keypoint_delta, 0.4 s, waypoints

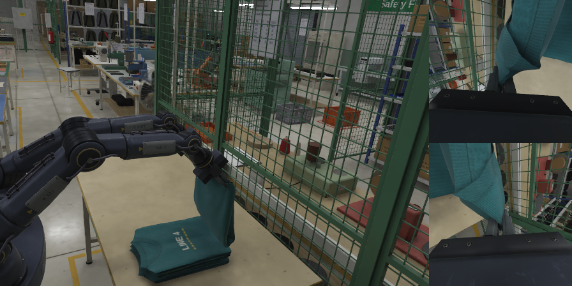R 81 531 1029, 61 73 30, 66 -68 33, 6. L -19 532 1251, 61 73 30, -66 68 -32, 7. Base. Camera 904, 3 35 94, 100 -8 0

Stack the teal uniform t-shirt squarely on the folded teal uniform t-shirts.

R510531506504497501498503498 L509531508505495502496505498 B500500500
